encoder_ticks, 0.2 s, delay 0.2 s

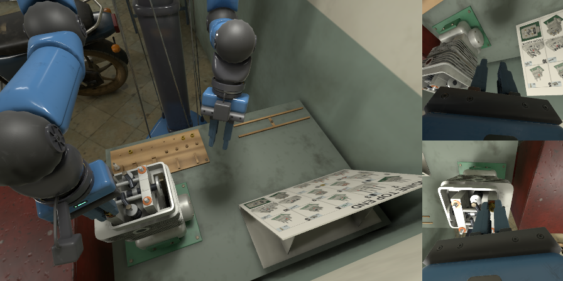R joints -11 44 61 0 -106 169, 664 -103 304, 0 -1 -100, 38 -93 1, 12. L joints -7 5 115 7 -95 -14, 527 137 276, 39 -17 -91, 39 92 0, 23. Torso joints 817. Base. Camera 803 73 714, -54 9 -84, 15 99 1
1923,2550,2747,2044,847,3968,12,1973,2103,3351,2127,966,1886,23,817,0,0,2048

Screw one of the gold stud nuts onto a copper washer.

1923,2552,2744,2044,848,3981,27,1973,2103,3351,2127,966,1886,23,817,0,0,2048
